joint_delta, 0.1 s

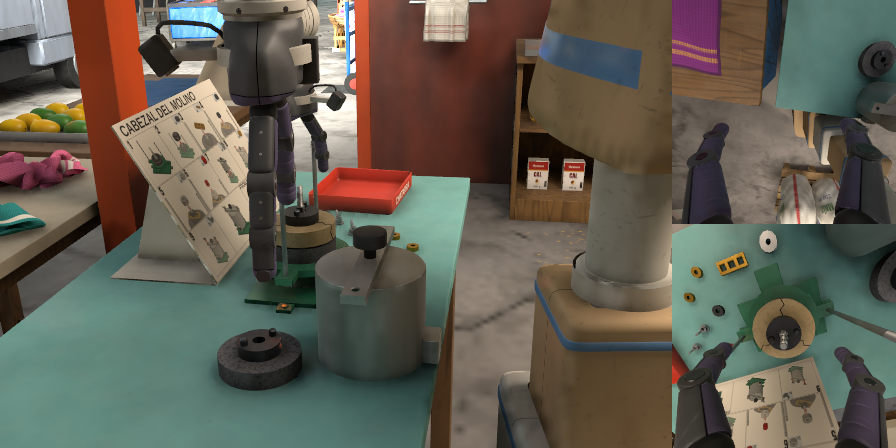R joints 97 27 -114 85 -69 7 89, 432 -254 181, 0 0 -100, 52 86 0, 121, tips 0 -69 146, 0 69 147. L joints 121 44 -114 101 -84 21 -126, 392 339 328, 0 0 -100, 0 -100 0, 126, tips 0 75 146, 0 -74 147. Torso joints 602. Base. Camera 323 855 522, 4 -93 -36, -100 -4 -3

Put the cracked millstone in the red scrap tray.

R461492490473528479486499t500501500i500500500 L500500500499500500500500 B500500500
